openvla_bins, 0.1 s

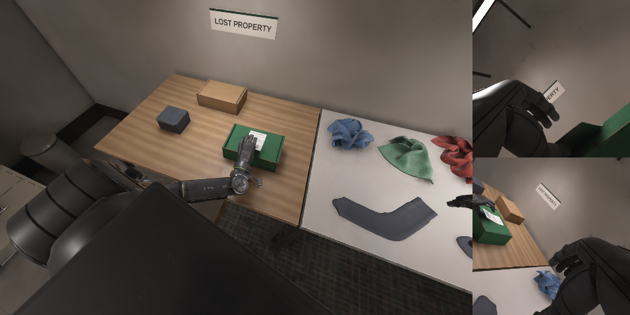R 463 133 355, -10 23 97, -25 -95 20, 68, tips 12 -1 105, 18 80 105, 3 79 105, -11 80 102, -23 81 89. L 71 -60 732, 25 -46 85, -12 86 50, 27, tips 13 -17 104, 18 -56 105, 3 -56 105, -11 -57 102, -23 -59 92. Base. Head 35 55. Camera 681, 0 -57 -82

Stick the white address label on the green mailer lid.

128 128 128 128 128 128 213 128 128 128 128 128 128 128 128 128 128 128 128 128 128 128 128 128 128 128 128 128 83 128 127 129 128 128 128 128 128 128 128 128 128 128 128 128 128 128 128 128 128
